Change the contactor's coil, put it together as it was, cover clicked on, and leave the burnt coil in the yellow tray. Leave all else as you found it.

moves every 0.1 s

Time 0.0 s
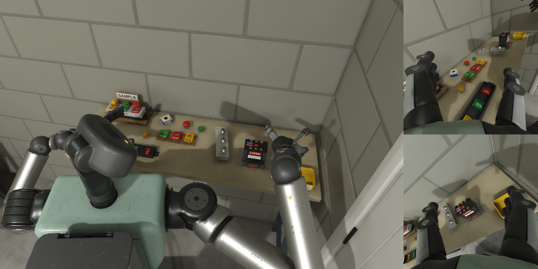C544 R578675423524550583578540453126t500425645i523574647m500574647r477574647e571676301 L426692461590506544540531414126t500576645i523426647m500426647r477426647e328732380

R499499499 L499499499
Ri500503499r500503499
Ri500511495r500511495
Ri500517491r500517491
Ri500519489r500519489
Ri500516489r500516489
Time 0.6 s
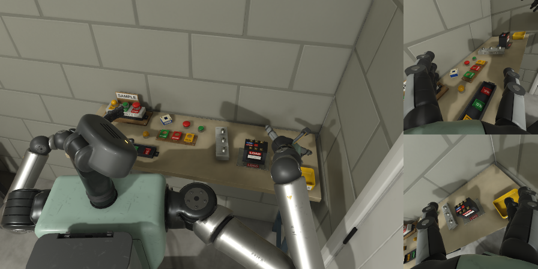C544 R578675423524550583578540453126t500425645i523592637m500574647r477592637e571676301 L426692461590506544540531414126t500576645i523426647m500426647r477426647e328732380

Ri500512491r500512491
Ri500508493r500508493
Ri500505496r500505496
hold
B501503501
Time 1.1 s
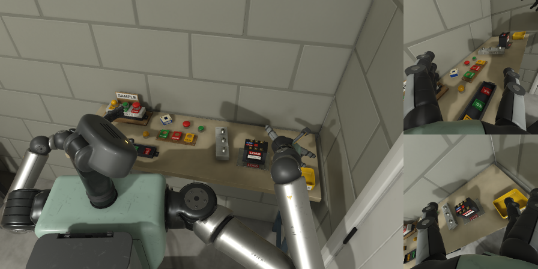C544 R578675423524550583578540453126t500424645i523603629m500574647r477603629e571676301 L426692461590506544540531414126t500576645i523426647m500426647r477426647e328732380

B505509505
B510519510
B515528515
R495498501 B519537519
B523544523
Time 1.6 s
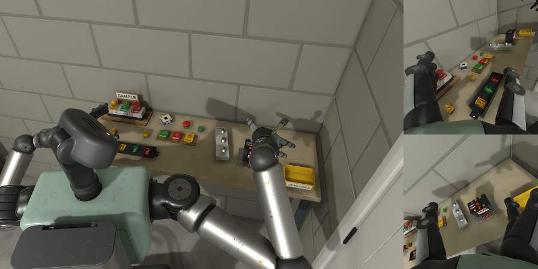C544 R559675436519550584581540457126t500424645i523603629m500574647r477603629e561676312 L406692466587506548544531416126t500576645i523426647m500426647r477426647e315732380

B525551526
B527555529
B529558531
L500499498 B530560532
B530560531
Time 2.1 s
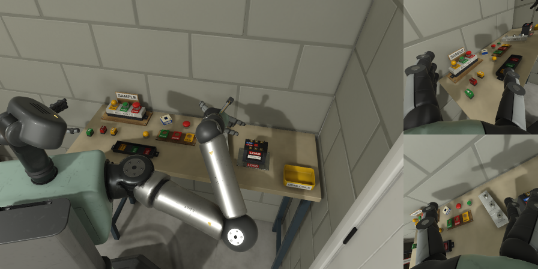C544 R515675462510550586585540466126t500424645i523603629m500574647r477603629e532676338 L359692475581506558554531421126t500576645i523426647m500426647r477426647e279732378

B529558530
B528556530
B525551527
B523545524
B520538520
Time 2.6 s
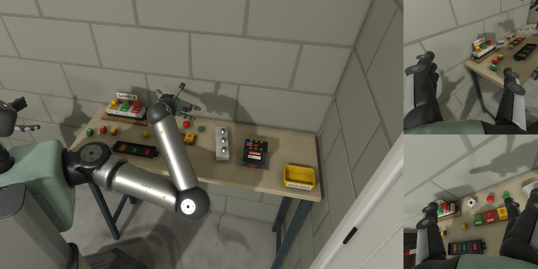C544 R473675480501550586588540475126t500424645i523603629m500574647r477603629e501676360 L316692477575506566561531427126t500576645i523426647m500426647r477426647e246732373

B516531517
B511521512
B506512506
hold
hold
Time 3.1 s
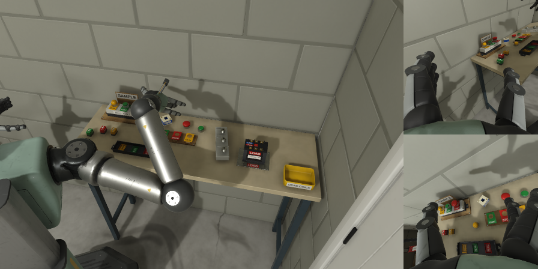C544 R460675484499550586589540478126t500424645i523603629m500574647r477603629e489676366 L304692477573506568563531429126t500576645i523426647m500426647r477426647e234732371

hold
hold
hold
hold
hold
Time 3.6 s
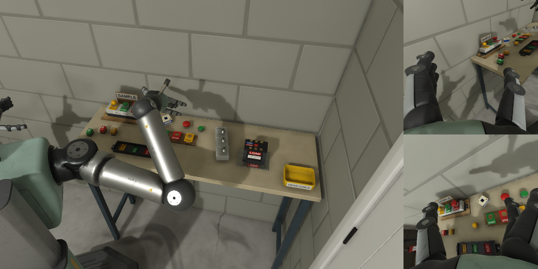C544 R461675485499550586589540478126t500424645i523603629m500574647r477603629e490676367 L304692477573506568563531429126t500576645i523426647m500426647r477426647e234732371

hold
hold
hold
R505493497499502500500t500503500m500498500
R512487495498505500500t500506500m500494500
R524487491498508499500t500509500m500491500
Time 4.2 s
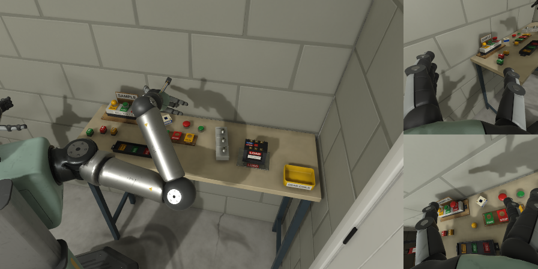C544 R463672484502552586588540474126t500428645i523603629m500571647r477603629e490673367 L304692477573506568563531429126t500576645i523426647m500426647r477426647e234732371

R536491487496512499500t500510500m500490500e494479486
R544496485495515500500t500510500m500490500e490473481
R546500484494517499500t500508500m500490500e491473486
R546503484494518499500t500506499m500489499
R543504486494518499500t500506499m500489499
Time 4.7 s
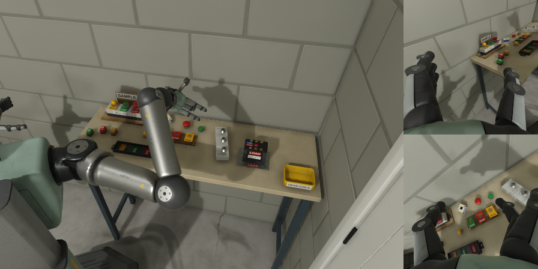C544 R487671477525559577578535448096t500440646i523603629m500555647r477603629e486662360 L304692477573506568563531429126t500576645i523426647m500426647r477426647e234732371

R542506486493519499500t500506500m500489500e491466495
R540507486493519499500t500507500m500494500e490463498
R537507487494519499500t500508500m500494500e494470506
R537508488494519499500t500509500m500496500e497474511
R537509488493518499500t500509499e494467512
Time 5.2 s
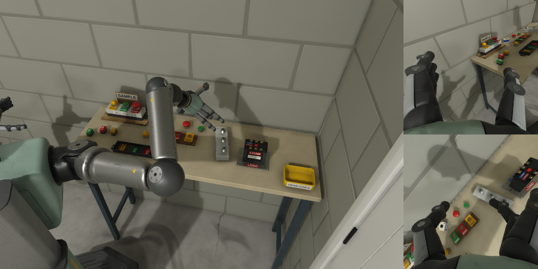C544 R509675470549567555554526420076t500450645i523603629m500543646r477603629e483646361 L304692477573506568563531429126t500576645i523426647m500426647r477426647e234732371

R537509488493518499500t500502500i500499501m500491500r500499501e494467516
R537510487494519498500t500516499i500495504m500469494r500495504e494469520
R537512488494518499500t500499500i500501500m500501500r500501500e493469523
R538512488494518499500t500501500i500501499r500501499e496474528
R538514487493518499500t500503500m500510502e497476533
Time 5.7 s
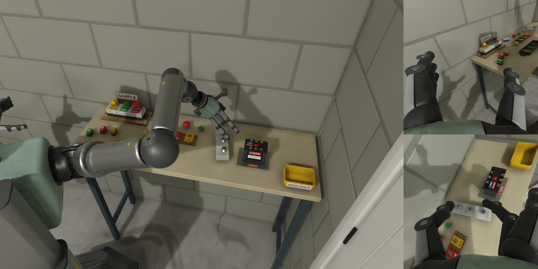C544 R530682464564572527525514404060t500457645i523601630m500534646r477601630e479629372 L304692477573506568563531429126t500576645i523426647m500426647r477426647e234732371

R539516487493518499500t500502500m500505500e498479537
R541517487494518498500t500499500m500504500e501487540
R541521487494518498500t500498500e501491543
R540524487494517499500e503497545
R535526488495515499500e503501544
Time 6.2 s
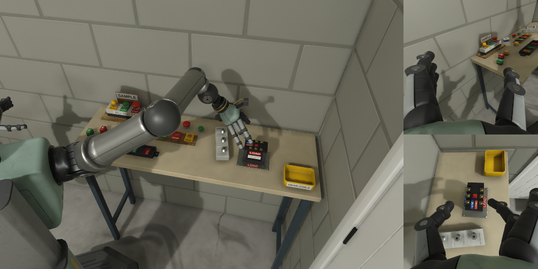C544 R553693457569572495491502400066t500458645i523602629m500541647r477602629e479622395 L304692477573506568563531429126t500576645i523426647m500426647r477426647e234732371

R528526490496512499500e505507537
R517521492497508499500e506510526
R508516496498505499500
R502508498
hold
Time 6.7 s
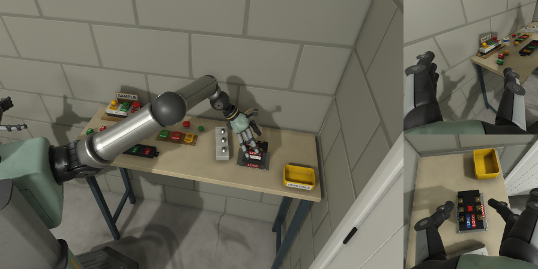C544 R562703454569571482478497403066t500457645i523602629m500541646r477602629e482626407 L305692477573506568563531429126t500576645i523426647m500426647r477426647e234732370

hold
hold
hold
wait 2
R498498498
R498497497
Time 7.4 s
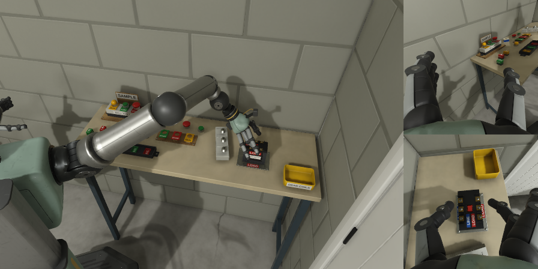C544 R561703454569570482478497403066t500457645i523602629m500541646r477602629e482626407 L305692477573506568563531429126t500576645i523426647m500426647r477426647e234732371

hold
hold
hold
R499505501
R498511502
R498515501
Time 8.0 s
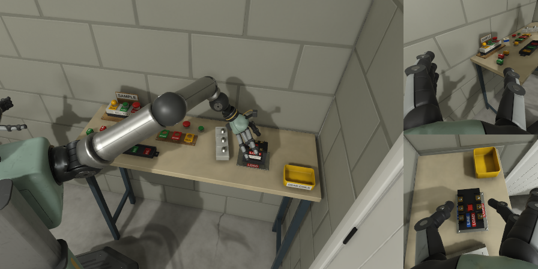C544 R561705455569570482478497403066t500457645i523602629m500541646r477602629e482627407 L304692477573506568563531429126t500576645i523426647m500426647r477426647e234732371

R498517500t500502500m500498500
R498518500t500505500m500495500
R499516499
R499512499t500505500m500495500
R499508499t500505500m500495500
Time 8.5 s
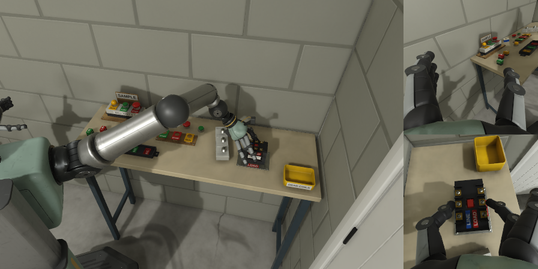C544 R561714455569570482478497403058t500462645i523602629m500537647r477602629e484631409 L305692477573506568563531429126t500576645i523426647m500426647r477426647e234732371

Rt500505500m500495500
R499500498t500501500m500495500
Rt500508499m500488498
Rt500524493i500496504m500465488r500496504
Rt500539485i500494505m500448473r500494505
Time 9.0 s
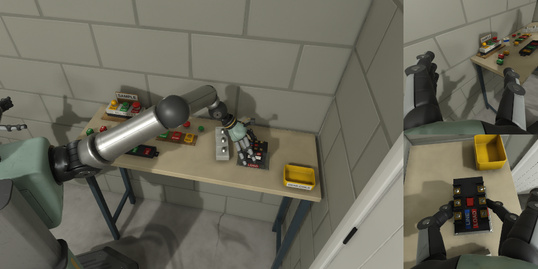C544 R561715455569570482478497403050t500464645i523602630m500532646r477602630e484631409 L304692477573506568563531429126t500576645i523426647m500426647r477426647e234732371

Rt500542481i500494505m500445467r500494505
R499497499t500543481i500494505m500444466r500494505
R499489498500501500500i500494505r500494505
R499479498i500493505m500443466r500493505
R499466498
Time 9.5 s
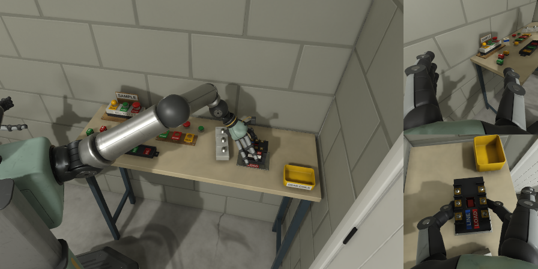C544 R561712455568571481477496403048t500466644i523592638m500532646r477592638e483630409 L305692477573506568563531429126t500576645i523426647m500426647r477426647e234732370

R499464498
R501466498i500496502r500496502e490485498
R504470499501499500500e488483501
R511476499500498500500i500495503r500495503e492488502
R521482498500497500500i500495503r500495503e498497502
